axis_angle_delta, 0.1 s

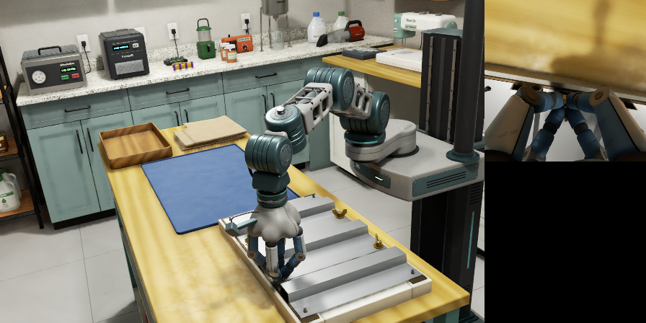R 630 376 60, 0 0 -100, -56 -83 0, 9, tips 0 -14 157, 13 0 157, 0 14 157, -13 0 157. Base. Camera 953 1156 650, -30 -88 -37, -93 36 -9

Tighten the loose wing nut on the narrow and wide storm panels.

position: 0.0 -0.1 0.0; rotation: 0.06 0.30 0.95 0.2; gripper: 0.0; thumb: 0.0 0.6 -0.3; index: -1.1 0.0 -0.6; middle: 0.0 -1.0 -0.5; ring: 1.1 0.0 -0.6
base: 0.0 0.0 0.0
